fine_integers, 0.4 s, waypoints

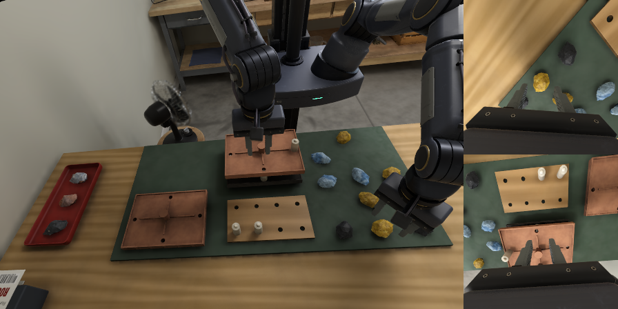R 488 -175 161, 0 0 -100, 0 -100 0, 33. L 652 113 66, 0 0 -100, -80 -60 0, 55. Base. Camera 875 -195 615, -64 -8 -77, 0 99 -11
48810,-17526,16094,31413,70,-44,3335,65236,11273,6552,28098,-13988,4,5460,0,0,0

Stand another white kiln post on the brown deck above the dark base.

63919,-18924,9082,31403,53,34,3335,65249,11269,6535,28117,-13966,-9,5460,-18,15,3
